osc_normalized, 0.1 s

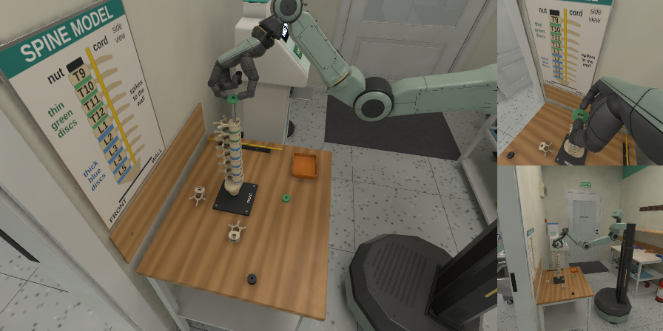R 743 390 425, -23 40 -88, 89 45 -3, 13, tips 23 33 129, 23 78 131, 8 53 82, -13 50 73. Base. Camera 319 886 825, 43 -57 -71, -80 -59 -1

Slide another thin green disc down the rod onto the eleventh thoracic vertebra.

[0.000, 0.000, -0.019, 0.000, 0.000, 0.000, 0.83, 0.000, 0.000, 0.000, 0.000, 0.000, 0.000, 0.000, 0.000, 0.000, 0.000, 0.000, 0.000, 0.000, 0.000, 0.000]
